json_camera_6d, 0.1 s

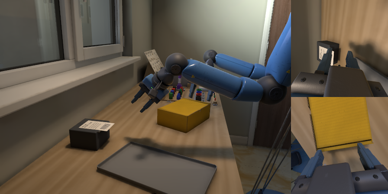R 282 0 1171, -28 96 -9, -78 -17 61, 90. L -24 29 867, -57 61 55, 69 72 -8, 38. Base. Camera 414, 1 -96 -27
{"right": {"position": [0.282, 0.000, 1.171], "rotation": [-0.564, -0.243, -0.789, -0.777, -0.168, 0.607], "gripper": 0.090}, "left": {"position": [-0.024, 0.029, 0.867], "rotation": [0.444, -0.338, 0.830, 0.694, 0.715, -0.080], "gripper": 0.038}, "base": [0.000, 0.000, 0.000]}

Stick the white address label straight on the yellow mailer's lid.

{"right": {"position": [0.282, 0.011, 1.175], "rotation": [-0.562, -0.245, -0.790, -0.777, -0.170, 0.606], "gripper": 0.090}, "left": {"position": [-0.068, 0.059, 0.845], "rotation": [0.336, -0.283, 0.898, 0.537, 0.841, 0.064], "gripper": 0.028}, "base": [0.000, 0.000, 0.000]}
